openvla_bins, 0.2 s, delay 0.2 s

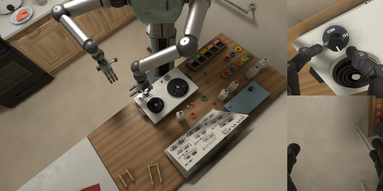R -247 -159 1228, 14 39 91, 51 76 -40, 115, tips 0 -67 145, 23 66 147, 0 66 147, -23 66 147. L 8 -32 1202, 13 39 91, 98 -16 -7, 37, tips 0 27 145, 23 -103 129, 0 -28 147, -23 -103 129. Base. Camera 1204, -13 -39 -91

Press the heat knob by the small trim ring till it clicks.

128 128 128 128 128 128 232 128 128 128 128 128 128 128 128 128 128 128 128 128 128 128 128 128 128 30 128 113 128 128 128 128 128 139 129 128 128 128 128 128 128
